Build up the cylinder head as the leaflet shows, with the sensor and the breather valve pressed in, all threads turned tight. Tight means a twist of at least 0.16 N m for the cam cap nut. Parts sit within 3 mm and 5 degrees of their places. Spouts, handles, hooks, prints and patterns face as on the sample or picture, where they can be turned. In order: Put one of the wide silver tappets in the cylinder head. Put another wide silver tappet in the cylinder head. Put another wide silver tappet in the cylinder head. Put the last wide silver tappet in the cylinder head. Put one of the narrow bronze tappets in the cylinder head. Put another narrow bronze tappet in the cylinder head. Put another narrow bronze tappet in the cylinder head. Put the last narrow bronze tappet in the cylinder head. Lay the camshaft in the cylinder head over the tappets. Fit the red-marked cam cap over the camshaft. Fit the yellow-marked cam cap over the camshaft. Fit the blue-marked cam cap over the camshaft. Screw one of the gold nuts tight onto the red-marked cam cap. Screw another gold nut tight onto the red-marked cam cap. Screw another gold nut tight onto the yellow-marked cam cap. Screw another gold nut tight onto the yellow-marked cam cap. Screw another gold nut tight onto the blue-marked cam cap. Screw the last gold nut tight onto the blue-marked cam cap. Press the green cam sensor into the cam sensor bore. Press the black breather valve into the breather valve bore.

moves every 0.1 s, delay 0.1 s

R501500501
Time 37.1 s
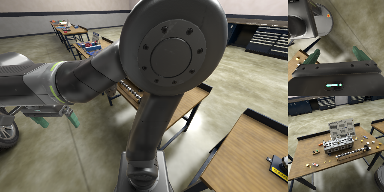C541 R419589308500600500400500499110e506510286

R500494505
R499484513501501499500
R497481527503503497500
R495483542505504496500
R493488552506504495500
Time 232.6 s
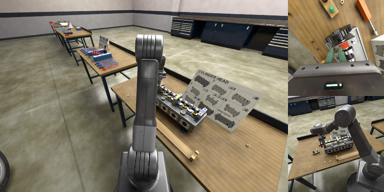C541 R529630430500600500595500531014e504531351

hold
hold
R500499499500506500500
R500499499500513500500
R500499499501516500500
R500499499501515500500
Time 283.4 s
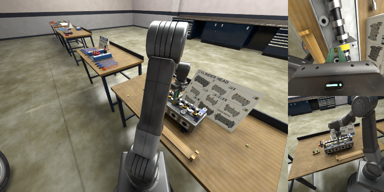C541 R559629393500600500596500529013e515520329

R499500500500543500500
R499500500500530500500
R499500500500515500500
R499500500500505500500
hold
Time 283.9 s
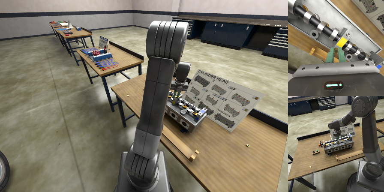C541 R559629393500600500598500481013e515520329

hold
R499500500500499500510
R499500500500499500508
hold
hold
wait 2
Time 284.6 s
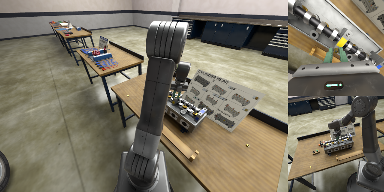C541 R559630393500600500598500481021e515520329

R499499499501499500500
R499499498501492500500
R500498498500484500500
R500498499500476500500
R499499499500469500500
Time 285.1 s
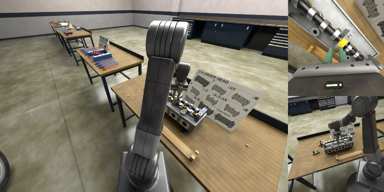C541 R559629393500600500600500504021e515520329

R499500499500459500500
R499500499500450500500
R499499499500446500500
R499499499500445500500
R500499499500445500500
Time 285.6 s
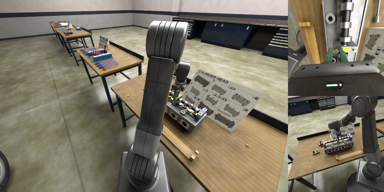C541 R559629393500600499557501582021e515520329

R500499499500446500500
R499499499500446500500
R499499499500445500500
R499500499501445500500
R500500499501446500500
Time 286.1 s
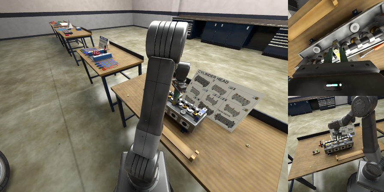C541 R559629393500600500457500590021e515520329

R500499499500446500500
R499499499500445500500
R499499499500445500500
R499499499500446500500
R500499499500446499500
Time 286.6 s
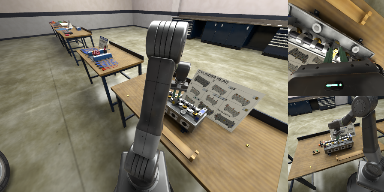C541 R559629393500600500400500509021e515520329

R500500499500445499500
R499499499500445500500
R499499500500445500500
R499499500500446500500
R499500499500446500500
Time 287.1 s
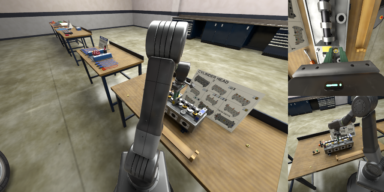C541 R559629393500600500442500418021e515520329

R500500499500445500500
R500499499501447500500
R499499499501455500500
R499499499500465500500
R499499499500481500500
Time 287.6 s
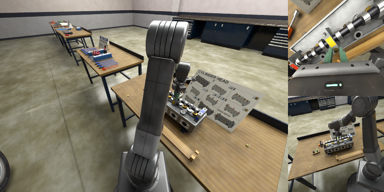C541 R559629393500600500528500404021e515520329

R499499499500494500500
hold
R500500499500500500479
hold
hold
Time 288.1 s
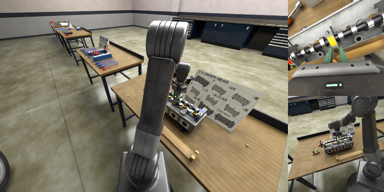C541 R559630393500600500533500406021e515520329

hold
hold
R499499499
R499499499500503500500
R499499499500518500500
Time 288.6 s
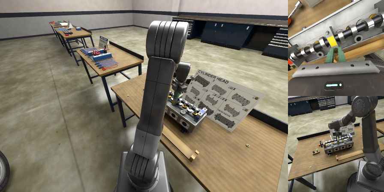C541 R559630393500600500531500405013e515520329

R499499499500534500500
R499499499500545500500
R499499499500552500500
R499499499500554500500
R499499499500554500500
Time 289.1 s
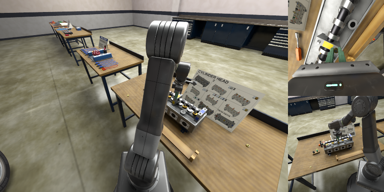C541 R559630393500600500449500414013e515520329

R499499499500555500500
R499499499500555500500
R499499499500554500500
R499499499500554500500
R499499499500555500500
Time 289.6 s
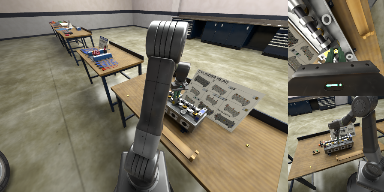C541 R559630393501600500400501501013e515520329

R499499499500555500500
R499499499500555500500
R499499499500555501500
R499499499500554501500
R499499499500554500500
